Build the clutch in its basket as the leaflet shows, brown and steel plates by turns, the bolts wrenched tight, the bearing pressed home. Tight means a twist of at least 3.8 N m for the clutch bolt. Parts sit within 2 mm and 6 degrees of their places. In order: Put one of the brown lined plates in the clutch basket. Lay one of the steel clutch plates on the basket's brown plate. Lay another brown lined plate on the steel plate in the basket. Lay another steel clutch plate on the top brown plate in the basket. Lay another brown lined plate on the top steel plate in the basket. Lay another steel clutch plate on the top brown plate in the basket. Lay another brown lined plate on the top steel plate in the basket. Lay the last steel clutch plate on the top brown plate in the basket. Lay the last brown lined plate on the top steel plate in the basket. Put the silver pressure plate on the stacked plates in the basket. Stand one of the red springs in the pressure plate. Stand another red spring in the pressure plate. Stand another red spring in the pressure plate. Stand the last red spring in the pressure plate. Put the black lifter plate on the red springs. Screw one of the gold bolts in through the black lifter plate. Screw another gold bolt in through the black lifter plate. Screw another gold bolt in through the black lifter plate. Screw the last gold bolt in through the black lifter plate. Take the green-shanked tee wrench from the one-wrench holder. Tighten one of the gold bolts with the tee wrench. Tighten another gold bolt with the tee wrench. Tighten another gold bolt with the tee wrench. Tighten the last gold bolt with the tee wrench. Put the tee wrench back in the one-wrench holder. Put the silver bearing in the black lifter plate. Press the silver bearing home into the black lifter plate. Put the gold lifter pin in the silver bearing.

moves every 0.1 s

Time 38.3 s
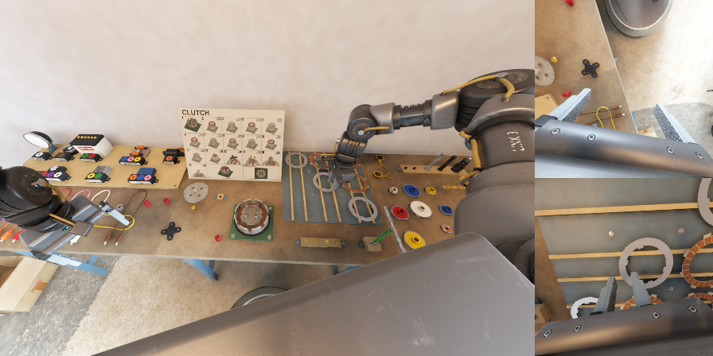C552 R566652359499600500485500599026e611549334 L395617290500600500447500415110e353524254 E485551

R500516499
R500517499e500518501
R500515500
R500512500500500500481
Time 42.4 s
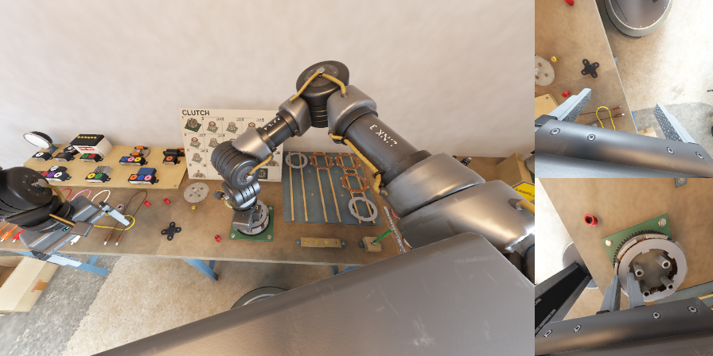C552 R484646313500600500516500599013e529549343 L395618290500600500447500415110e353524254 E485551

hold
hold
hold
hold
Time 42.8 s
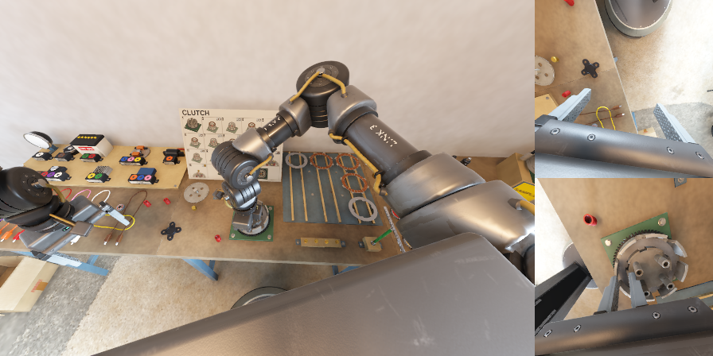C552 R484645313500600500516500599018e529549343 L395618290500600500447500415110e353524254 E485551

R500498500
R500489500
R501478500500500500508
R504467503
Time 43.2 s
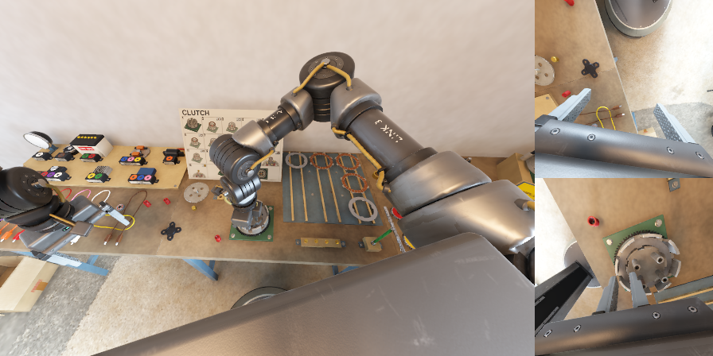C552 R485639313500600500516500599026e530545343 L395618290500600500447500415110e353524253 E485551

R510462508500499500500e518465501
R522474520
R534491533500498500500
R542504541
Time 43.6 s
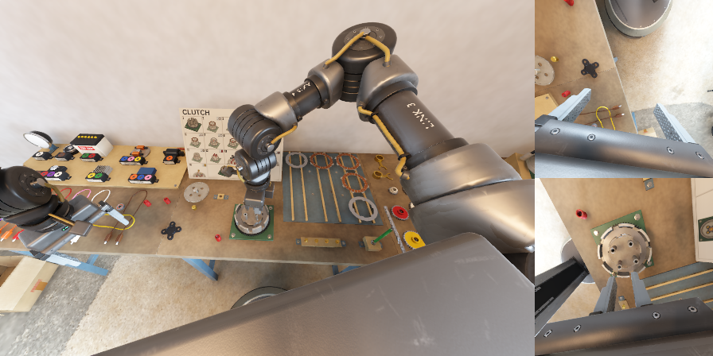C552 R495630323499600501514499599026e543535345 L395617290500600500447500415110e353524254 E485551

R545511544500498500500
R545514543500498500500
R545514543500498500500
R544513542500498500500e546506498
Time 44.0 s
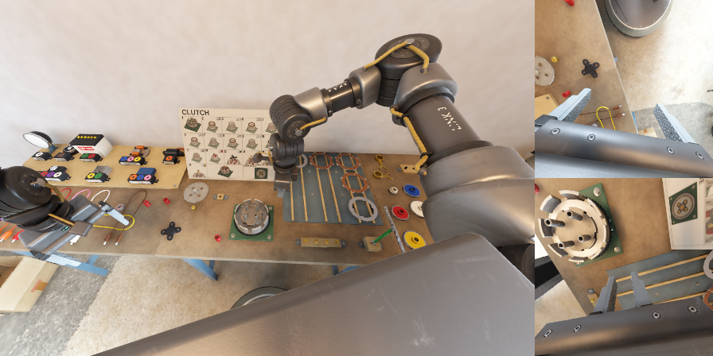C552 R514636342499600500511500599026e567540347 L395617290500600500447500415110e353524253 E485551

R544513543500498499500
R544513543501498499500
R545514543501498500500
R545514543500498500500
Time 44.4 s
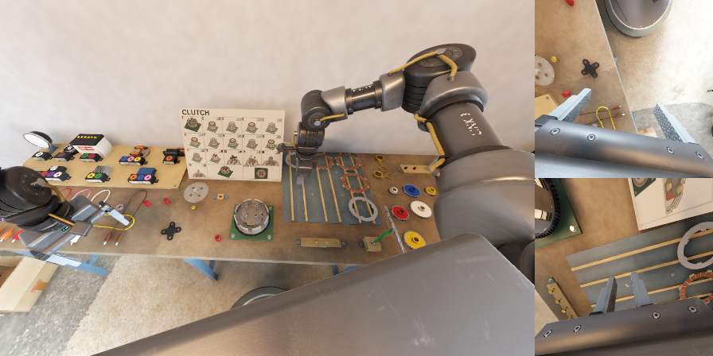C552 R534642360500600500508500600026e584543345 L395617290500600500447500415110e353524253 E485551

R544513542500498500500
R544513543501498500500
R544513542501498500500e511506497 L500500500
R544513542501498500500
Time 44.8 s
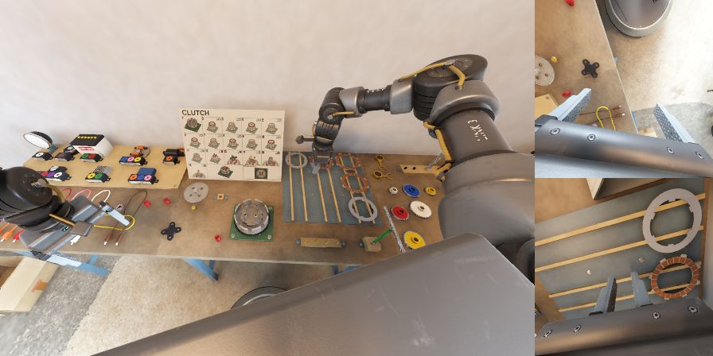C552 R553648379500600500506500600026e592547343 L395618290500600500447500415110e353524254 E485551

R541512541501498500500e504514500
R532510531500498500500e501517501
R522506522
R510503511
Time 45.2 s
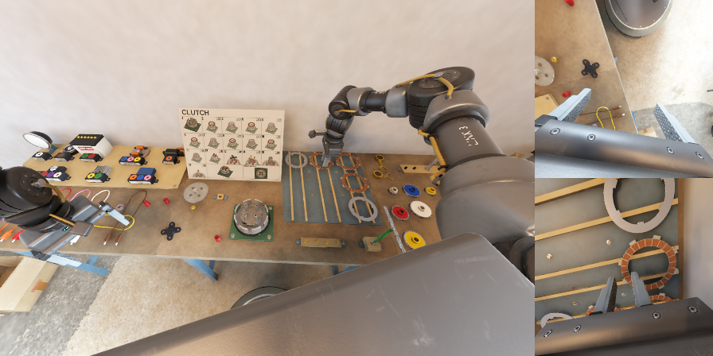C552 R565651391499600499503501600026e592552343 L395617290500600500447500415110e353524253 E485551

hold
hold
hold
hold
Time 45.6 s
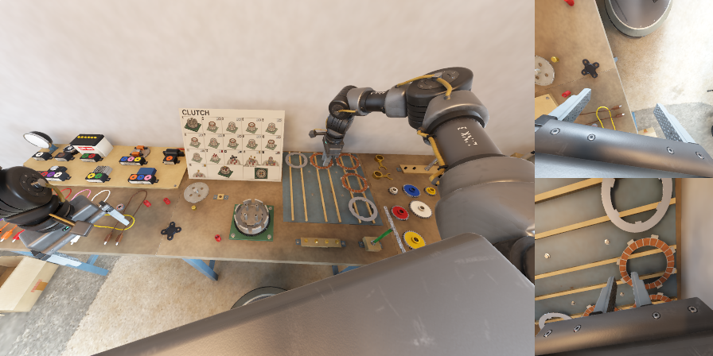C552 R565651391499600500503500600026e592552343 L395617290500600500447500415110e353524254 E485551

hold
R500505500
R500511499
R500516499
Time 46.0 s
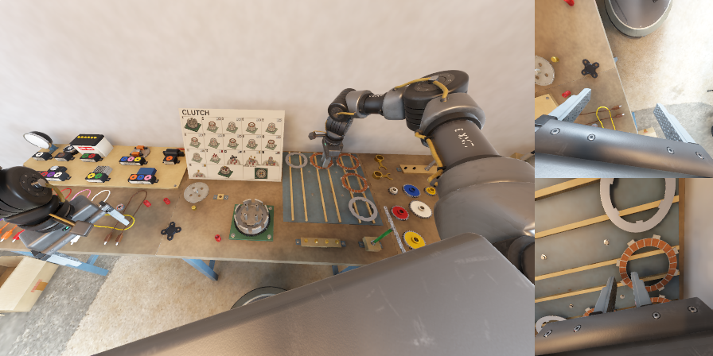C552 R565654391499600500503500600026e591554344 L395617290500600500447500415110e353524254 E485551

R500518500
R500516500
R501512499500500500481
R501506500
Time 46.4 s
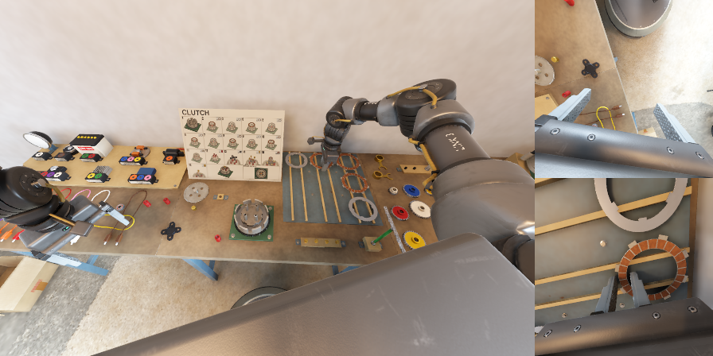C552 R565660391499600500503500600016e590558344 L395617290500600500447500415110e353524253 E485551

hold
hold
R499499499
R499491499
R496481496
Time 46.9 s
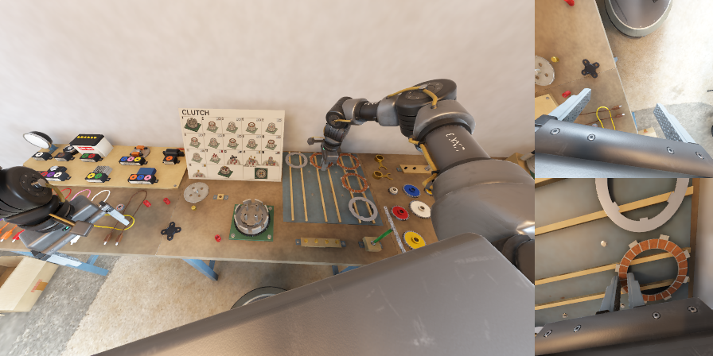C552 R565659391499600500503500600013e590557344 L395617290500600500447500415110e353524253 E485551

R485477485501498500500
R474478472500496499500
R465481463500495500500
R460486460500494500500
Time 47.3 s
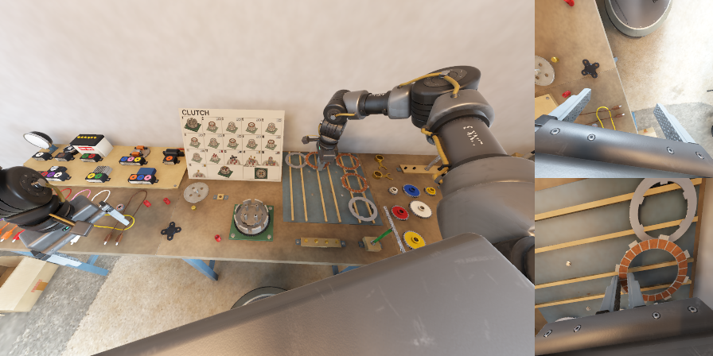C552 R555650381500600501499499600013e593551343 L395617290500600500447500415110e353524254 E485551

R458488458499494500500
R458489457499494500500
R459488457499494500500e482490505
R459488457499494500500e477490506
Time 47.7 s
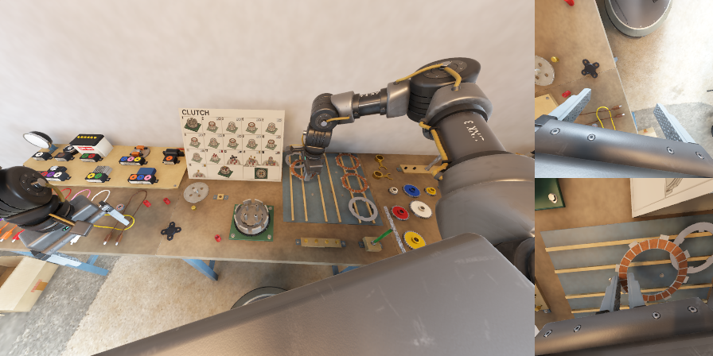C552 R537645362500600501489499599013e588547344 L395617290500600500447500415110e353524253 E485551

R459488457499494500500e471492507
R458488458500494500500e466493507
R458489457500494500500e461494506
R459489458500494500500e459494505
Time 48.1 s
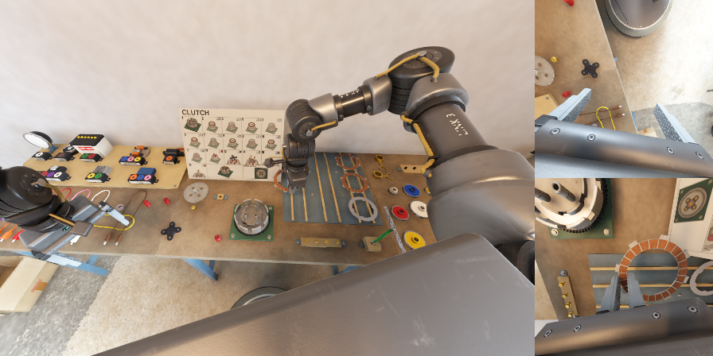C552 R520640344500600501481499598013e574544347 L395617290500600499447499415110e353524253 E485551

R459488457499493500500e455492503
R459489457499493500500e450492500
R458489457500494500500
R459489459500494500500
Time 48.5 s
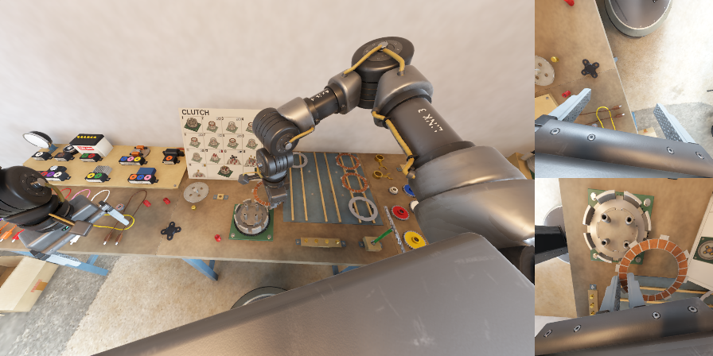C552 R502635326500600501471499596013e552540347 L395617290500600500447500415110e353524253 E485551

R465496464499495500500
R473504471499496501500
R485515483
R494522493500499501500
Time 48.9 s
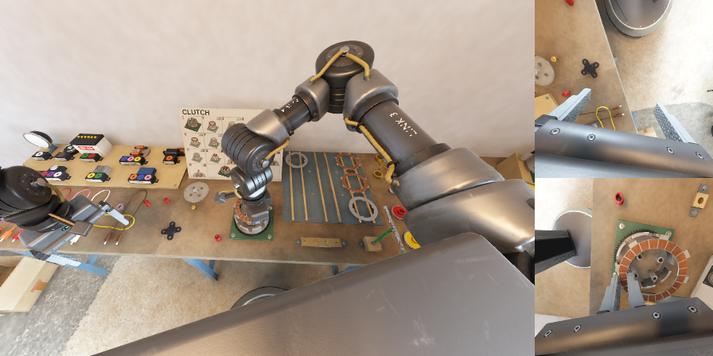C552 R490637313500600500466500594013e537543345 L395617290500600500447500415110e353524254 E485551

R499523499
R500518500
R500510500
hold
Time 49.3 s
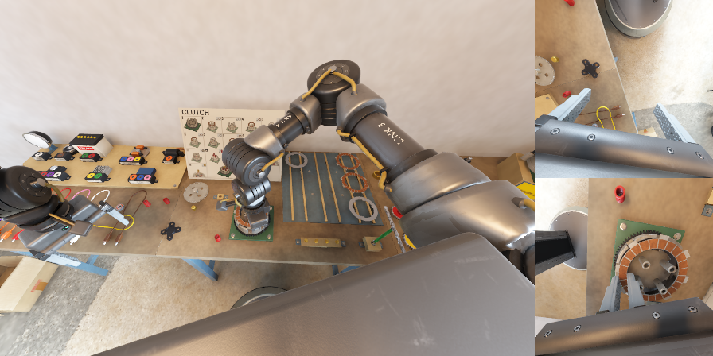C552 R490644313499600500465500594013e535549344 L395617290500600500447500415110e353524253 E485551

L500500499
hold
hold
R501501500500499500500
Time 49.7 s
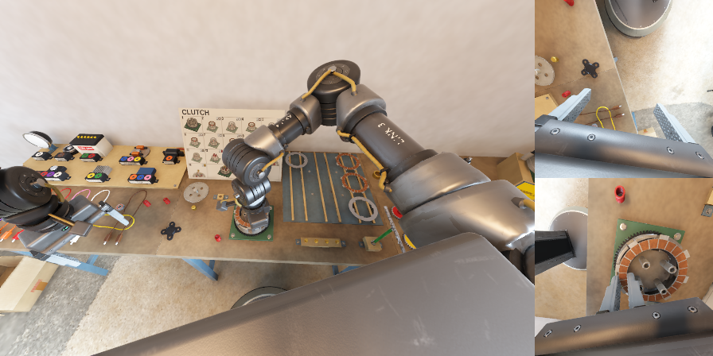C552 R490644313499600500465500594013e535549344 L395617290500600500447500415110e353524253 E485551

R502503500500499500510
R501502500500499500505
hold
hold
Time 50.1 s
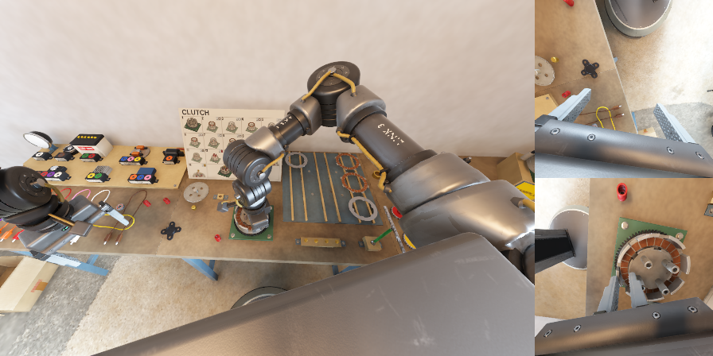C552 R490645313499600500464500593018e535550345 L395617290500600500447500415110e353524254 E485551

R499499502
R499490501
R500478502501501500508
R503467508501508500500e509469500
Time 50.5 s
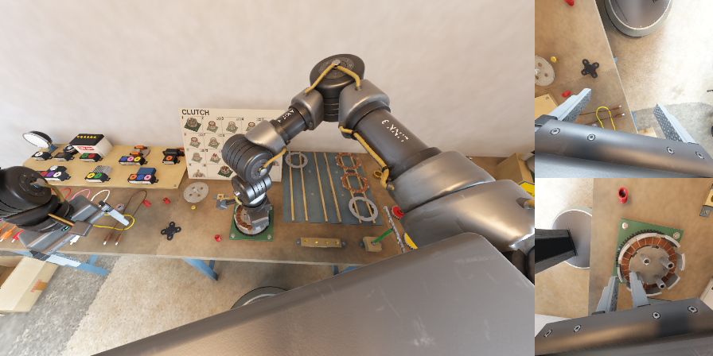C552 R491640312500600499465501594024e536547345 L395617290500600500447500415110e353524253 E485551

R507462517501518500500e515457498
R514468531501535500500e527459500
R521484539500549500500e536481503
R524491543500556500500
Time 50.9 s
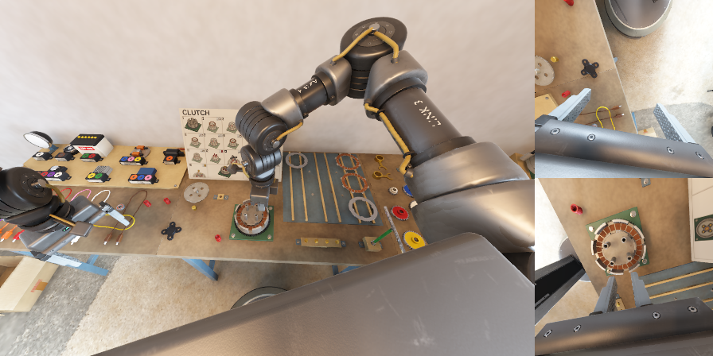C552 R497629326500600500522500598026e547534345 L395618290500600500447500415110e353524254 E485551

R525492544500557500500 L501499501
R525491543500557500500
R525491543500557499500e530492499
R524492542501556499500e523488497
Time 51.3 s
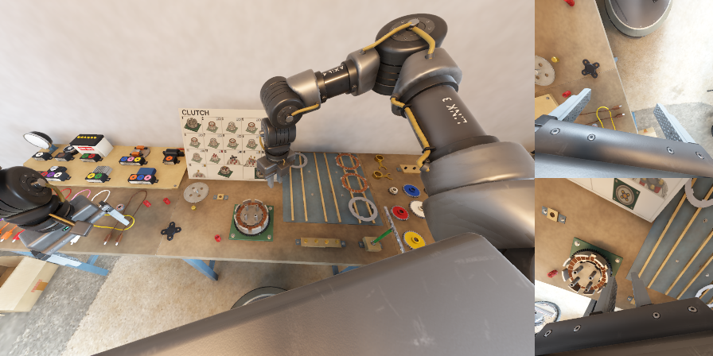C552 R508626345500600500588500548026e562533346 L395617290500600500447500415110e353524253 E485551

R523491544501557500500e522493497
R523492543500556500500e521499498
R524492543500557500500e516501499
R524492542500556500500e511496498
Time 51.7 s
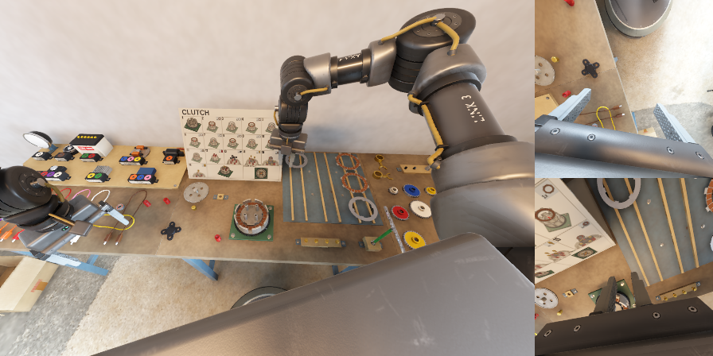C552 R518622363500600500594500465026e571531345 L395617290500600500447500415110e353524253 E485551

R524493543501556500500e508499499
R523497543501557499500e505507501
R523504542500557499500e499509502
R521517539500551500500e494511503
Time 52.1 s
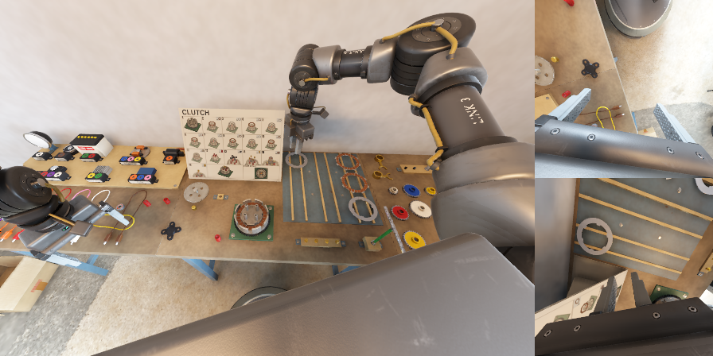C552 R528622382500600499537499407026e573532345 L395617290500600500447500415110e353524254 E485551

R520528536501546500500
R515535526501534500500
R509540517500522500500
R505541509500513499500
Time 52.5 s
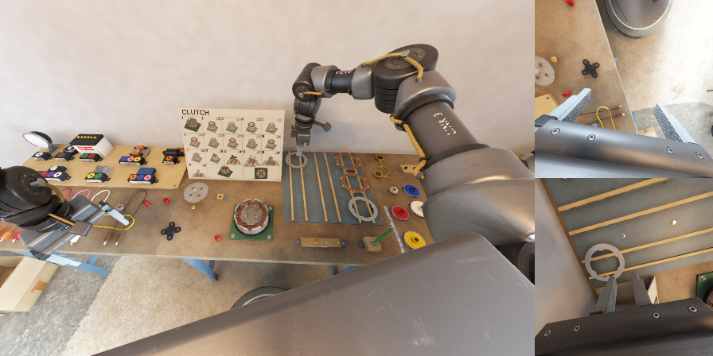C552 R534638392500600499492499400026e570544347 L395617290500600500447500415110e353524253 E485551

R502539504501507499500
R501534502
R500526501
R499515500
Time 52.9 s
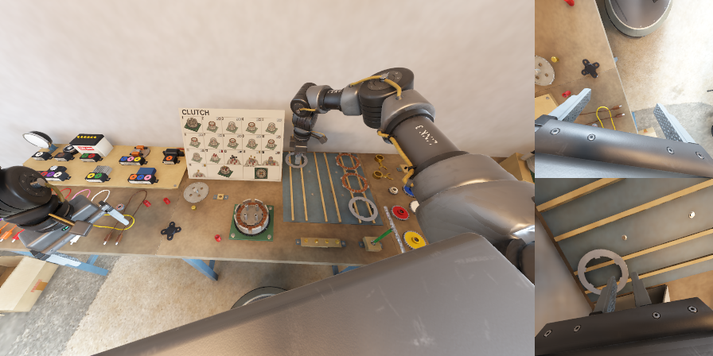C552 R534651393501600500488500401026e567554348 L395617290500600500447500415110e353524253 E485551

hold
R500500499
R500499499
R500500500
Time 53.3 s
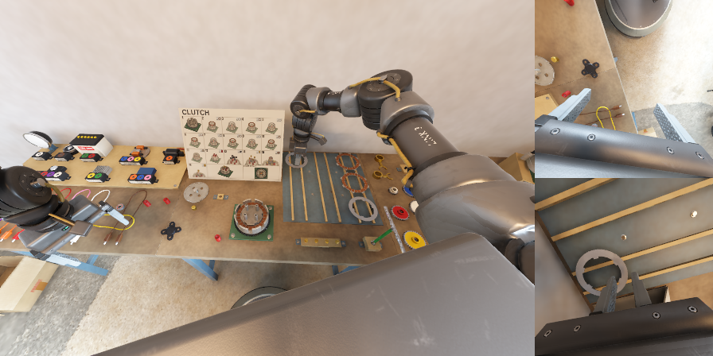C552 R534651393501600500488500401026e567555348 L395617290500600500447500415110e353524254 E485551

R500505500
R500511500
R500516500500501500500
R500517500
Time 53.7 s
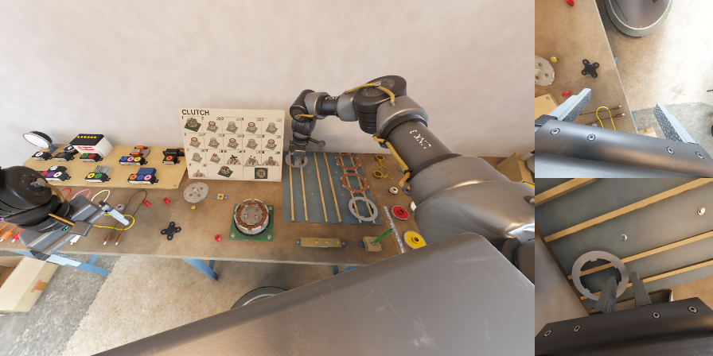C552 R534656393501600500487500401026e566558348 L395617290500600500447500415110e353524253 E485551

R501516499
R500511500500500500481
R500506500
R500502500
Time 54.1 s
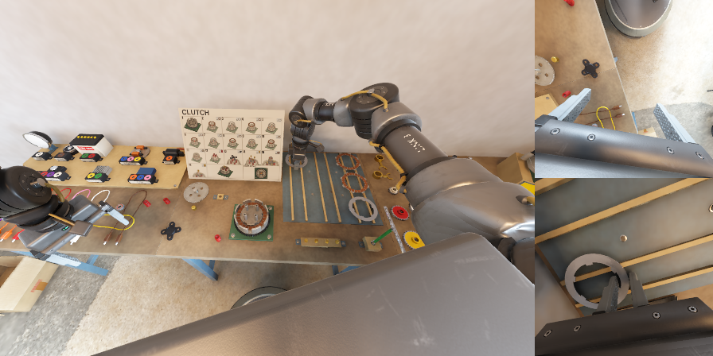C552 R534660393501600500487500401014e564562348 L395617290500600500447500415110e353524253 E485551

hold
hold
hold
R500498500
R500490499
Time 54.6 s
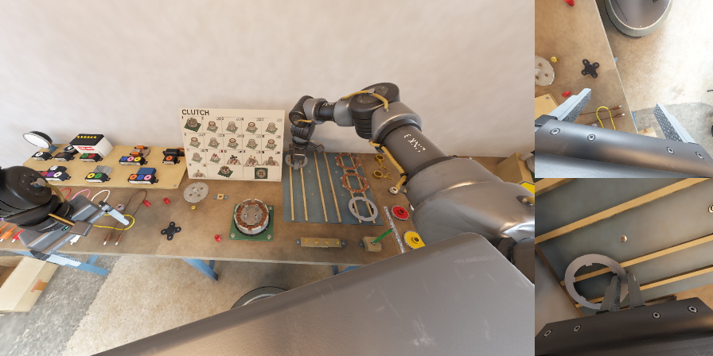C552 R534660392501600499487500401014e564562348 L395617290500600500447500415110e353524253 E485551

R500480497
R501471487
R502466473500499501500
R502471458500498501500
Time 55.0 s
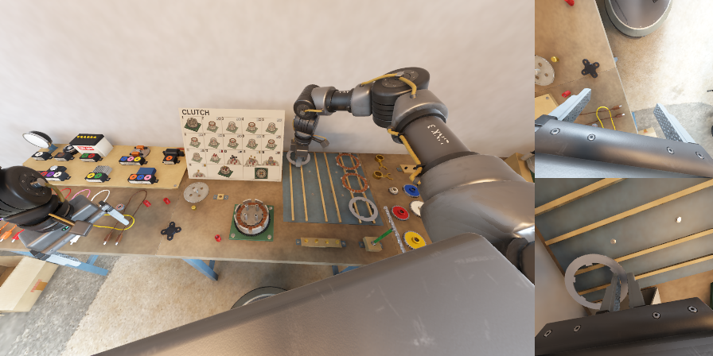C552 R535647385500600500488500401014e573553347 L395617290500600500447500415110e353524253 E485551

R503481448
R501488443499498500500e529489493
R498489441e521490494
R491489441499498499500e510493498
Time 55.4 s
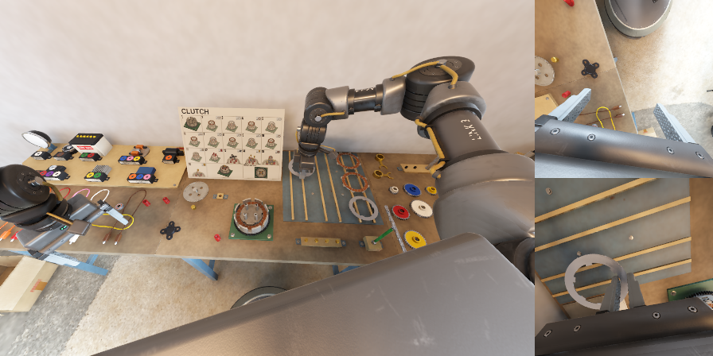C552 R534641361500600501490501400014e586548345 L395616290500600500447500415110e353524253 E485552

R483489444e494492501
R474491448499498500500e477485504
R467492451e465486506
R459490458499499500500e456489507
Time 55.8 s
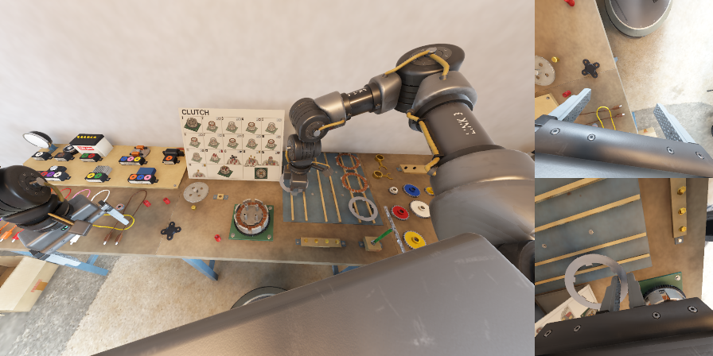C552 R522638339500600500493500400014e579543346 L395617290500600500447500415110e353524253 E485551

R455493461499499500500e449495506
R453492464499498500500e443496502
R453492466e444495499
R452492465e439486493
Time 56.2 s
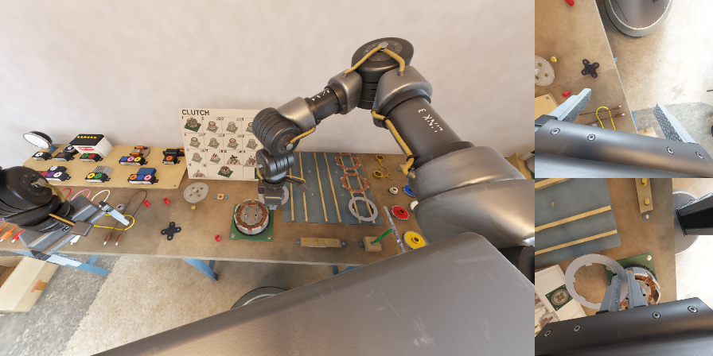C552 R502634324501600500495500400014e555541347 L395617290500600500447499415110e353524253 E485551

R453494466500499500500e438484488
R460500471e450495489
R467508477500499501500e460508490
R482516488500499501500e477514495
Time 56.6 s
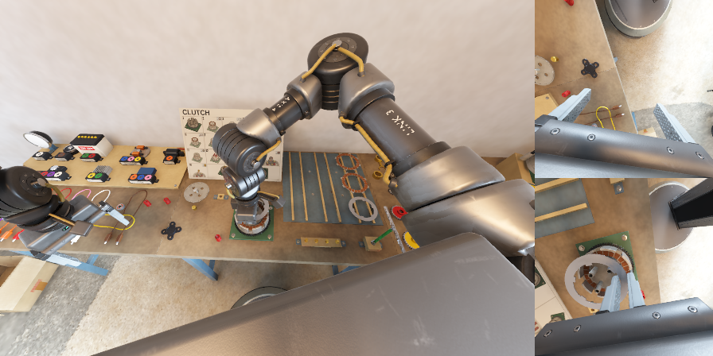C552 R486636313501600500496500400013e533539343 L395617290500600500447500415110e353524254 E485551

R495522496
R501522500
R501517500
R500510500
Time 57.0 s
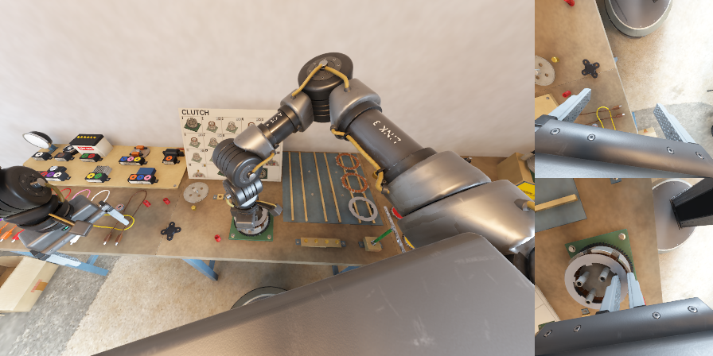C552 R486644312500600500496500400014e530546342 L395617290500600500447500415110e353524253 E485551

hold
hold
hold
R500501500
R499502500500501500510
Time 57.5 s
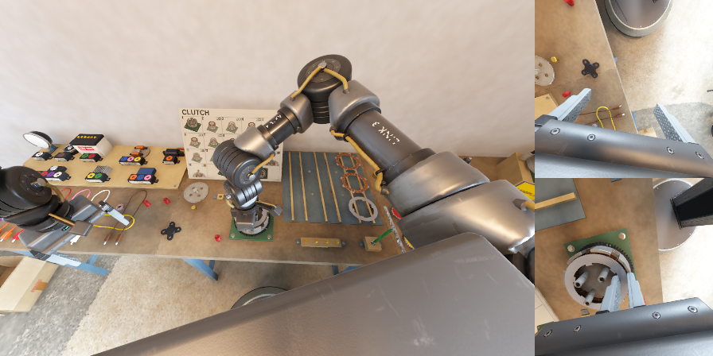C552 R485645312500600500496500400014e529547343 L395617290500600500447500415110e353524253 E485551

R500502500500501500505
R500500500
hold
R500498500
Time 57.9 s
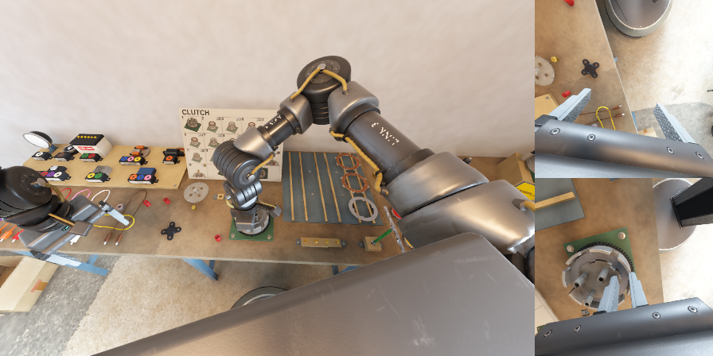C552 R485645312500600500495500400019e529547343 L395617290500600500447500415110e353524253 E485551

R500490500
R501480500
R504468501
R510462504500500500507
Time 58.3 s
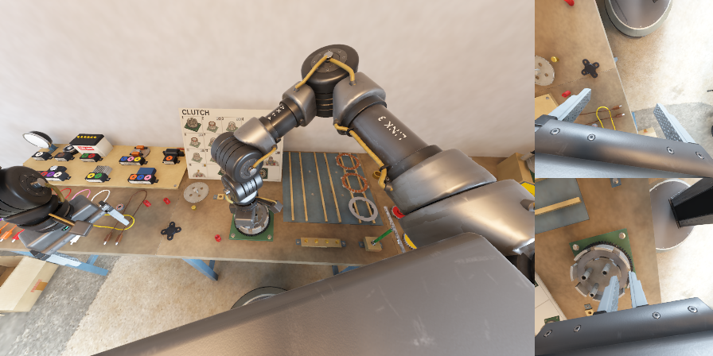C552 R486637312500600500496500400019e531541342 L395617290500600500447500415110e353524253 E485551

R525471510e530472504
R540488516
R550501521
R555509523
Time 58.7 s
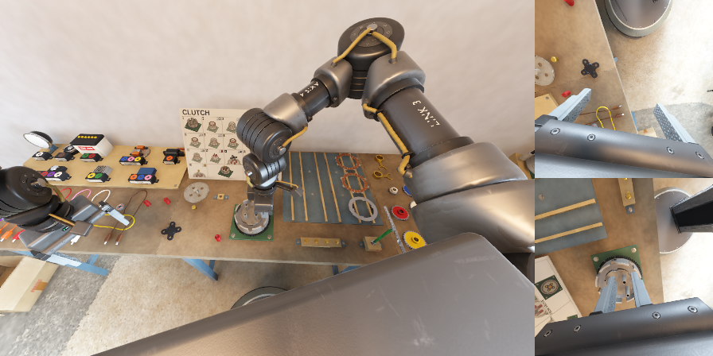C552 R501630319500600500496500400026e549534346 L395617290500600500447500415110e353524254 E485551

R556512522
R555512522e561508500
R554512522
R554512522
